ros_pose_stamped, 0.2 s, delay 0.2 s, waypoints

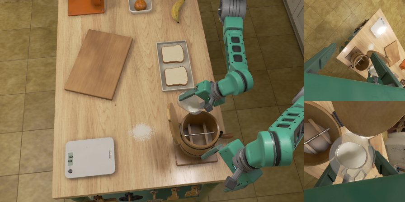R 409 -138 252, 39 -51 -76, 34 -69 64, 77. L 625 108 456, 27 -29 -92, -26 -94 22, 104. Base. Camera 905 112 1402, -32 -29 -90, -64 76 -2
right_pose: {position: {x: 0.4087, y: -0.1376, z: 0.2522}, orientation: {x: 0.909, y: 0.235, z: 0.135, w: 0.316}}
right_gripper: {position: 0.0768}
left_pose: {position: {x: 0.6246, y: 0.1085, z: 0.4563}, orientation: {x: 0.973, y: -0.113, z: 0.152, w: 0.133}}
left_gripper: {position: 0.1040}
base: {forward: 0.0000, left: 0.0000, turn_left: 0.000}

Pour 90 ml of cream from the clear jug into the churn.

right_pose: {position: {x: 0.4086, y: -0.1378, z: 0.2527}, orientation: {x: 0.909, y: 0.235, z: 0.135, w: 0.317}}
right_gripper: {position: 0.0670}
left_pose: {position: {x: 0.6247, y: 0.1085, z: 0.4563}, orientation: {x: 0.973, y: -0.113, z: 0.152, w: 0.133}}
base: {forward: 0.0000, left: -0.0003, turn_left: 0.000}
